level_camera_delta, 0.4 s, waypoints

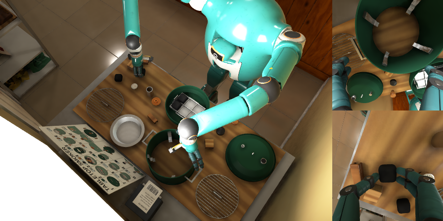R -213 1178 801, 0 100 0, -13 0 -99, 36, tips 0 -27 145, 12 27 146, -12 26 147. L 27 1045 311, 1 100 0, -47 1 88, 126, tips 0 88 137, 12 -87 138, -12 -87 139. Base. Camera 2087, -6 90 42, 100 6 0

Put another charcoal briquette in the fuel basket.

R550440460500511500485t500513497i500489497m500489497 L500500500500501501500t500500500i500500501m500500500 B500500500
